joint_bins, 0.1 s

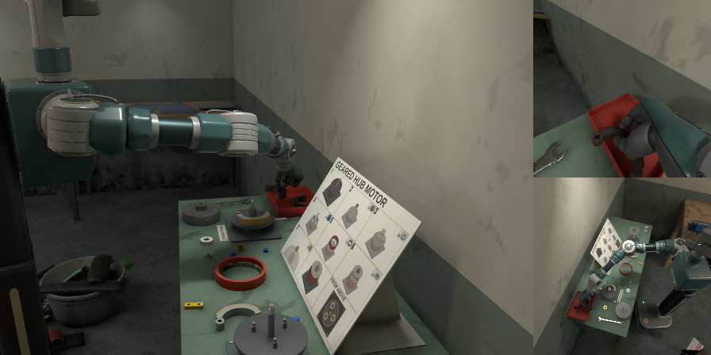R joints 83 8 -110 51 102 -27 32, 711 111 71, -12 40 -91, 96 27 -1, 1, tips 15 36 124, 16 60 125, 7 45 63, -10 43 56, -22 41 51. Torso joints 736. Base. Camera -41 -1104 585, 47 82 -32, 87 -50 1

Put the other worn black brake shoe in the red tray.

127 119 121 116 120 128 153 0 128 128 128 128 128 128 128 128 128 128 128 128 128 128 128 128 128 128 128
